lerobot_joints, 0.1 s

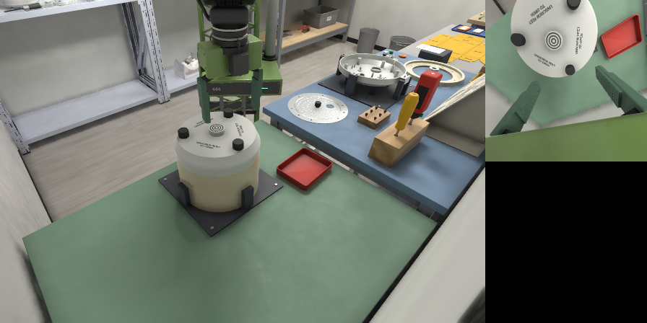R joints 1 27 98 0 55 155, 816 -8 270, 0 0 -100, -41 91 0, 104. Torso joints 568. Base. Camera 1347 -14 585, -75 4 -66, 5 100 0
{"j1.pos": 0.6, "j2.pos": 26.9, "j3.pos": 98.1, "j4.pos": 0.0, "j5.pos": 55.2, "j6.pos": 154.9, "grip.pos": 100, "t1.pos": 568.3, "forward.pos": 0.0, "left.pos": 0.0, "turn_left.pos": 0.0}

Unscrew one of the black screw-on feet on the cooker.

{"j1.pos": -0.1, "j2.pos": 28.3, "j3.pos": 98.3, "j4.pos": 0.0, "j5.pos": 53.5, "j6.pos": 164.7, "grip.pos": 100, "t1.pos": 568.3, "forward.pos": 0.1, "left.pos": -0.1, "turn_left.pos": 0.0}
